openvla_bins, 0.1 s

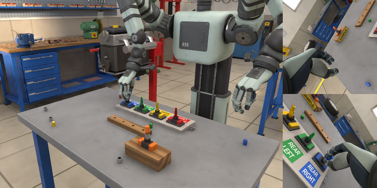R -59 12 1014, 1 94 33, -59 27 -76, 4, tips 9 32 103, 20 47 104, 5 51 105, -8 36 47. L 290 39 655, 1 94 34, 84 -19 51, 22, tips 12 -22 105, 20 -56 105, 5 -56 105, -9 -34 55. Base. Camera 411, 0 -94 -34

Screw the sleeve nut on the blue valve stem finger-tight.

127 127 128 128 151 137 0 128 128 128 128 128 128 128 128 128 128 128 128 128 128 128 128 128 128 68 128 128 128 128 128 128 128 128 128 128 128 128 128 128 128
